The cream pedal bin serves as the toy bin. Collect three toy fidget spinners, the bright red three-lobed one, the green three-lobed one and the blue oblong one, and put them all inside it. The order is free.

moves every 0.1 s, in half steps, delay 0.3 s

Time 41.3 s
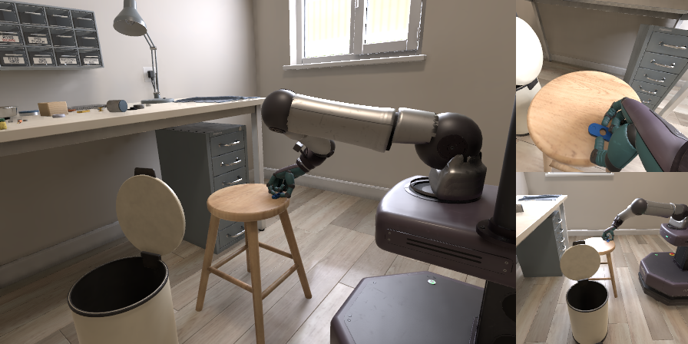C516 R512598502467587464427500568011t518527606i518562608m506543575r490541566l478539560e513517435

Rt500507497m500500497r500500497l501500497
Rt500508497i502490496m500500497r500500497l501500497
Ri502490496m500500497
Rm500500497r500500497l500500498
Rm500500497r500500497l500500498
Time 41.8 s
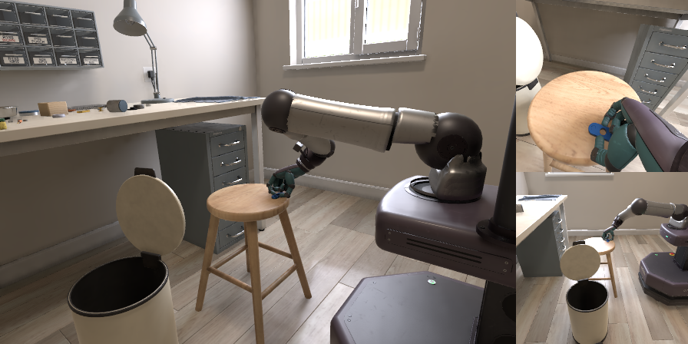C516 R512598502467587464427500568009t518529607i518563608m506544571r490540563l479539556e513517435

hold
Rm500500497r500501497l500501498
hold
Rm500500497
hold
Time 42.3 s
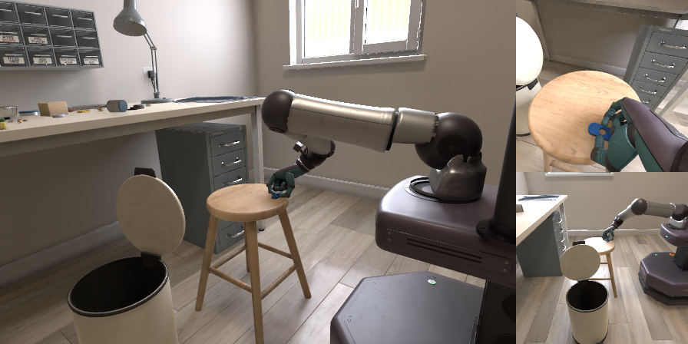C516 R512598502467587464427500568009t519529607i518563608m506544566r490540559l479540553e513517435

Rm500501498r500501499l500501499
hold
R501500499
R501498499r499501499
R501494499
R500492497
R496480493503498503500t499505497i501492496
R491468484504496504500t499503498i500494497
R482454468508494509500m500500501
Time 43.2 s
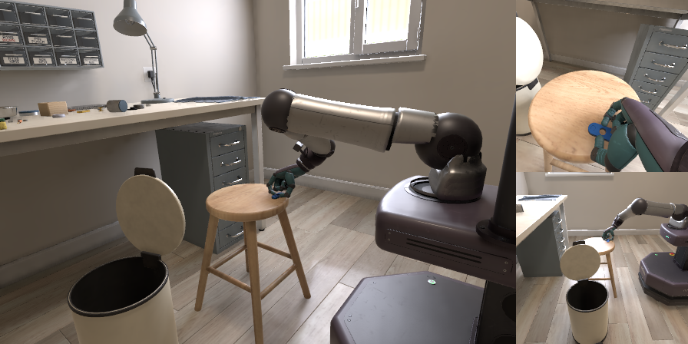C516 R512598502467587464427500568009t518529607i518562608m506545563r490542556l478541551e513517435

R472448450512490513500r500500501l500500501e490464447
R459442429519486518500e490464431
R445442410523480523500e488460411
R434442395527476527500e489456397
R426446386531474529500e494462391
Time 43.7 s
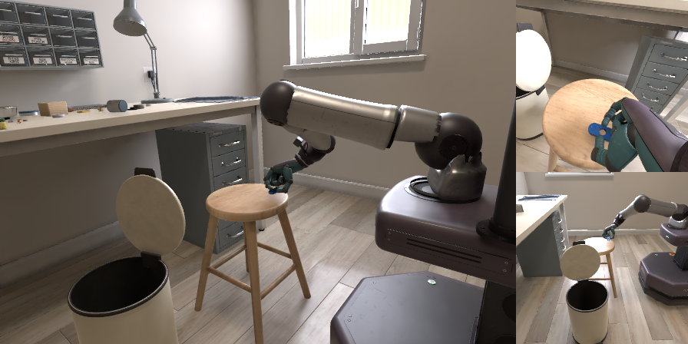C516 R508590496463587467424493565009t518529607i518563608m506545564r490542557l478541551e513512430

R422452382531474529500e498468387
R418460380532474527500e503474385
R414466381532472527500e506482386
R411472381534472526500e511488389
R408478384535472525500e514496389
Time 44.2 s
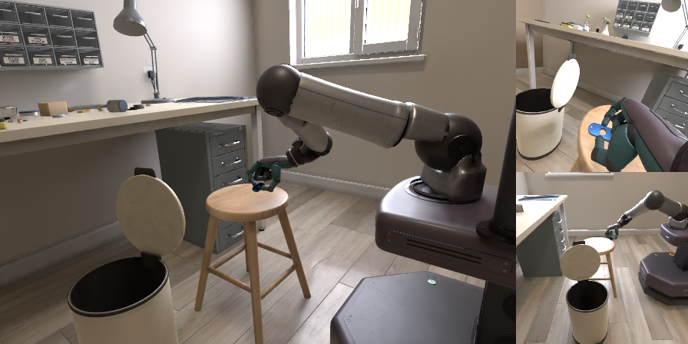C516 R494580475452585477419467548009t518529607i518563608m506545564r490542557l478541552e511504410

R405482387535474522500e519502392
R399490389536474519500e521510394
R396496392536474516500e522520398
R390506397539476514500e523526402
R385516404541478510500e522534411
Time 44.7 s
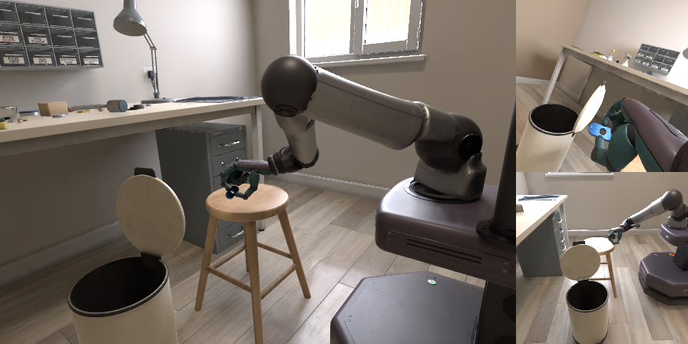C516 R475575452442580487419445521009t518529607i518563608m506545564r490542557l478541552e513502387

R381528413541480504500e519546422
R377540424543482497500t499504498i501493497l501500500e514558431
R376552436543484491500t499505497e507566448
R376564447543486486500t500506497i502492496r500501499e502572460
R381578459542488481500i502491495m500500499l500500499
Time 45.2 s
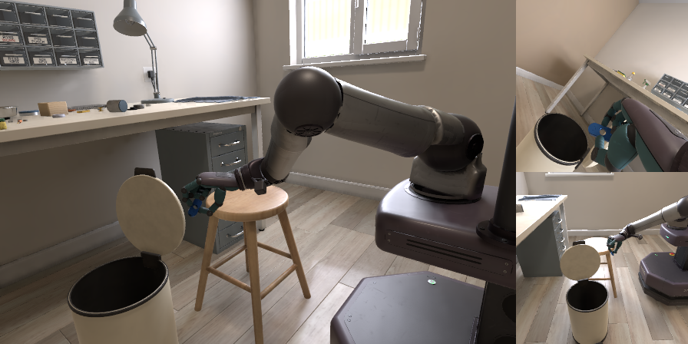C516 R452578433438578499422438492009t518529607i518563608m506545564r490542557l478541552e517507368

R386590470540490478500t500507496i502490495
R393600482540490476500t500508496
R400608492537492473500e479580527
R406616500534490472500
R415622506531490472500
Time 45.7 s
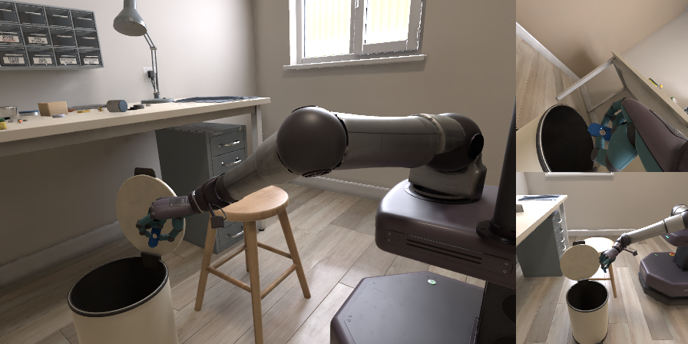C516 R427593424447583517418453468009t518529607i518563608m506545563r490543556l478542551e517521361

R424628511529490472500e470584577
R433632514526488472500e473588590
R442628516521488473500e477592601
R452620516517488474500
R464604516513488478500
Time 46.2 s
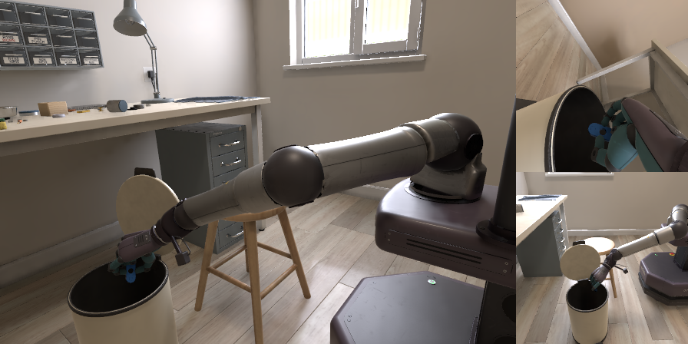C516 R409617424462587533414479454009t518529607i518563608m506545563r490543556l478542551e512536370

R472586514510490484500
R482566513508492488500
R488548508506494492500
R494530505503496495500
Rt500505497i501492496r500500499
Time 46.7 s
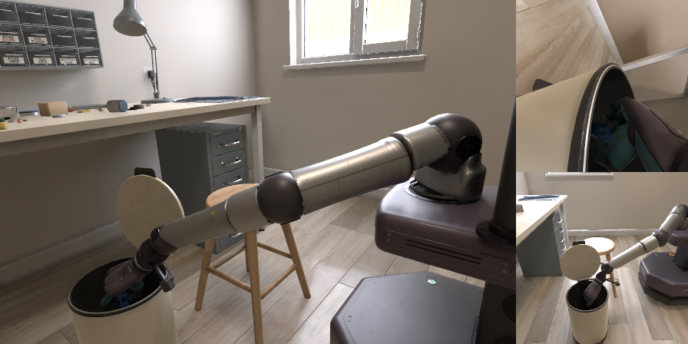C516 R401641427474588540416500445009t518529607i518563608m506545563r490543556l478542551e509556394

Rt500503498i501494498
Rm500500501r500499500
Rr500500501l501500501
Rr500500501
Rt500502499i500496498
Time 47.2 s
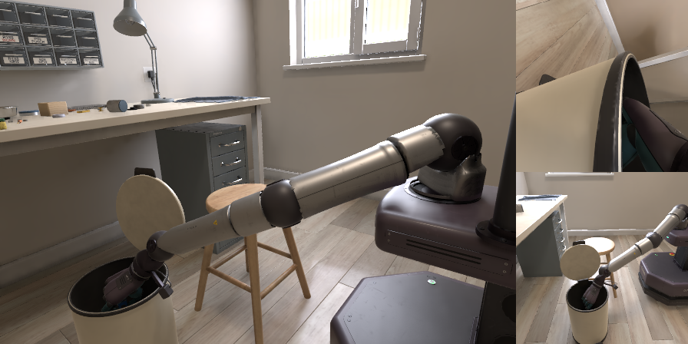C516 R400645428476588541417503444009t518529607i518563609m506545563r490543556l478542551e510561401

Rt500501499i500498499l500500499
Rt500499500i500501500r500500499
Rt500496501i500503500
Rt500494501i500506500
Rt498485503i498517500m500499504r500500503l500499501
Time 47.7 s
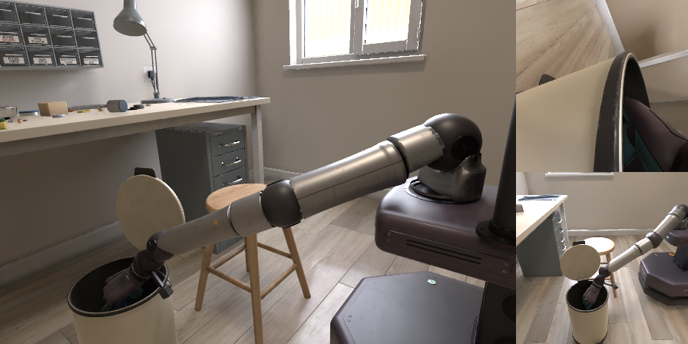C516 R400645428476588540417503444010t518529607i518563609m506545564r490543557l478541551e510561401

Rt496487507i498517506m500499507r500499504l501498506
Rt496488507i498512506m500499507l501499504
Ri499506506m500500506r500498506l500499503
Rt500497501m500500504l500499504
Rr500499504
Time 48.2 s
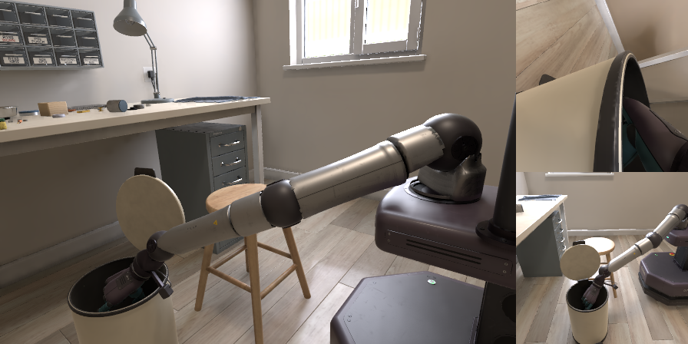C516 R400645428475588540417503444033t516514613i516580613m506543569r490542559l478540554e510561401

Rr500500502l501500503
Rr500500502
Rr500500501
R503494500l500500501
R503488500499500501500
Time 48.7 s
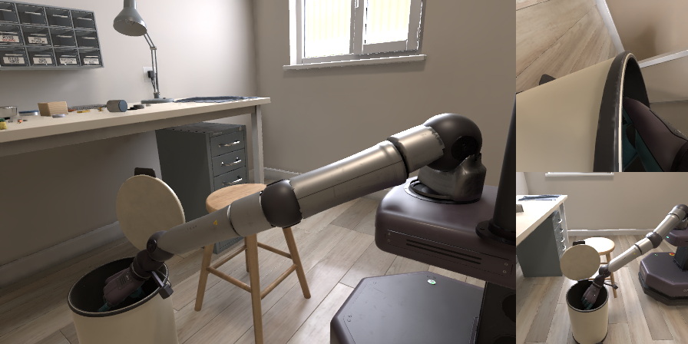C516 R400645428476588540417503444039t515510615i515584617m506543574r490540565l479539559e510561401

R506480498498502504500
R510464496497504508500
R516448494496506511500
R523430493493508514500
R532414491490510516500
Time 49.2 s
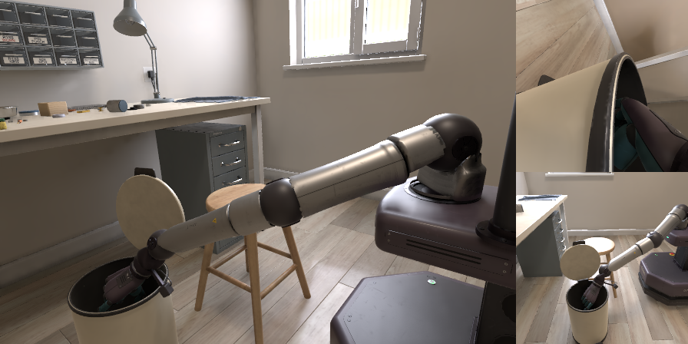C516 R400643428475588540417501444039t515510615i515584617m506543574r490540566l479539560e510559399

R540398488488512519500e507418406
R548388487486512523500e514422405
R555382489483512526500e521424409
R561382494480512526500e525424419
R568384496477512526500
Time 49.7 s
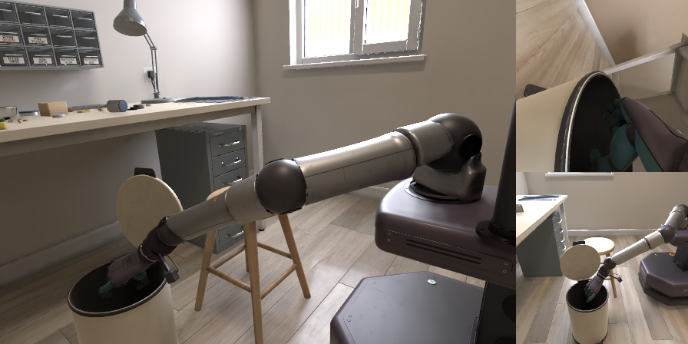C516 R405628426467587536414489450039t515510615i515584617m506543574r490540566l479539560e509545383

R572388497476510524500
R575396500476510524500
R575406503475508523500e522436467
R569420506476506518500e518446478
R560436508479504516500
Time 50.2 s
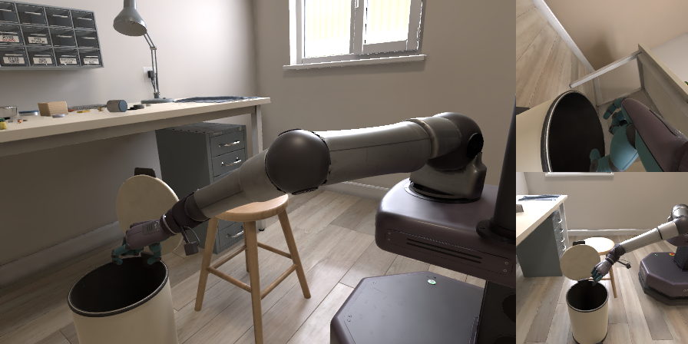C516 R417605424454585527415467460039t515510615i515584617m506543574r490540566l479539560e513530367

R549452507484504512500
R538466507487504509500
R522478504
hold
hold
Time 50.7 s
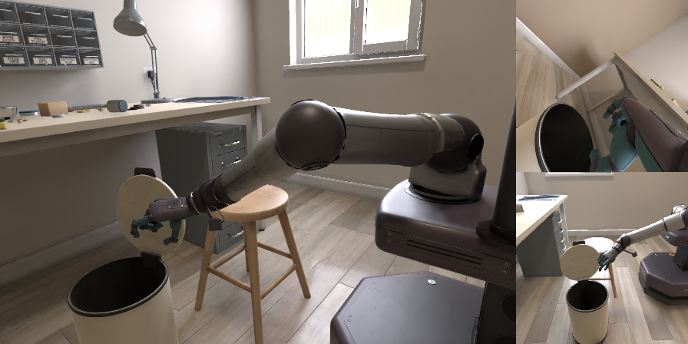C516 R430590425445582516418451470039t515510615i515584617m506543574r490540566l479539560e517518362

R503498500
hold
hold
hold
hold
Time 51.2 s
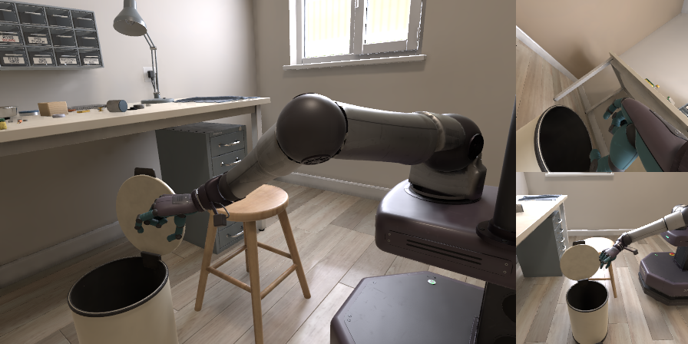C516 R431589425444582515419449471039t515510615i515584617m506543574r490540566l479539560e518516362

hold
hold
hold
hold
hold
